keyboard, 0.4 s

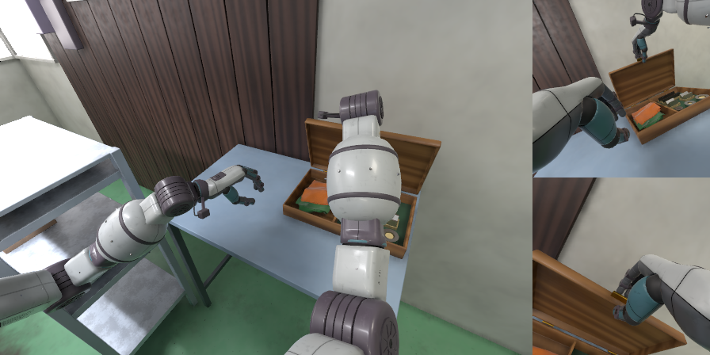R 289 388 727, 24 89 39, 46 -46 75, 27, tips 21 35 153, 30 81 154, 6 84 155. L -79 527 598, 53 81 26, -52 55 -65, 27, tips 21 -34 153, 30 -81 154, 6 -82 154. Base. Camera 1554, -5 61 79, 100 8 0

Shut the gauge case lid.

R> a4 r1 s3 x7 thumb 1 5 -1 index 0 -4 -1 middle 0 -4 -2 L> x1
